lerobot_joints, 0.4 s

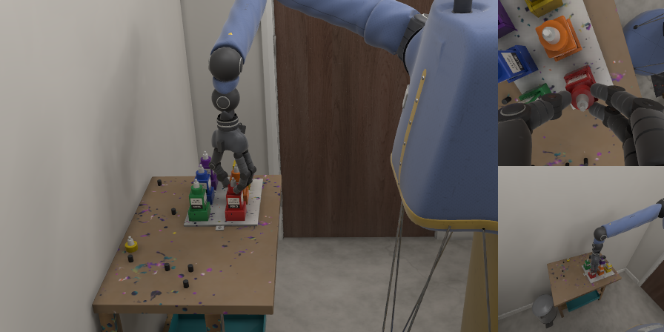R joints 110 36 -117 124 -68 5 23, 617 -148 120, 0 1 -100, -89 46 1, 24, tips 0 -24 176, 15 22 177, -15 22 178. Torso joints 724. Base. Camera 412 1325 946, 9 -88 -46, -100 -7 -6
{"j1.pos": 109.8, "j2.pos": 35.9, "j3.pos": -117.5, "j4.pos": 124.2, "j5.pos": -68.0, "j6.pos": 4.6, "j7.pos": 22.9, "grip.pos": 16, "thumb_x.pos": 0.0, "thumb_y.pos": -24.3, "thumb_z.pos": 175.8, "index_x.pos": 15.2, "index_y.pos": 22.2, "index_z.pos": 177.3, "middle_x.pos": -15.2, "middle_y.pos": 22.3, "middle_z.pos": 177.7, "t1.pos": 723.8, "forward.pos": 0.0, "left.pos": 0.0, "turn_left.pos": 0.0}

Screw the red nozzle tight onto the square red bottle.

{"j1.pos": 107.7, "j2.pos": 36.5, "j3.pos": -115.2, "j4.pos": 124.2, "j5.pos": -70.1, "j6.pos": 3.7, "j7.pos": 68.9, "grip.pos": 6, "thumb_x.pos": 0.0, "thumb_y.pos": -12.8, "thumb_z.pos": 171.9, "index_x.pos": 15.2, "index_y.pos": 13.3, "index_z.pos": 174.7, "middle_x.pos": -15.2, "middle_y.pos": 12.4, "middle_z.pos": 174.9, "t1.pos": 723.8, "forward.pos": 0.0, "left.pos": 0.0, "turn_left.pos": 0.0}
